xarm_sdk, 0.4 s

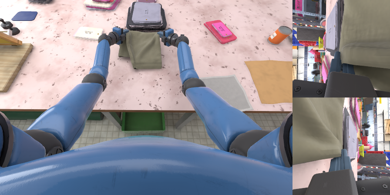R 860 -96 116, 80 51 -32, 27 18 95, 3. L 879 141 116, 83 -46 -32, -28 15 -95, 7. Base. Head 0 64. Camera 93 0 680, 43 0 -90, 0 -100 0
right.set_servo_cartesian([860.3, -95.7, 115.6, 108.9, 0.2, 122.8])
right.set_gripper_position(25)
left.set_servo_cartesian([878.7, 140.9, 115.9, -108.9, -0.1, -118.8])
left.set_gripper_position(59)
base.move(0.0, 0.0, 0.0)
head.move(0.0, 64.2)

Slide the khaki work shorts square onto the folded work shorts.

right.set_servo_cartesian([863.8, -96.1, 113.5, 109.5, 0.3, 122.5])
right.set_gripper_position(0)
left.set_servo_cartesian([882.3, 141.3, 113.5, -108.9, -0.1, -118.3])
left.set_gripper_position(4)
base.move(0.1, 0.0, 0.0)
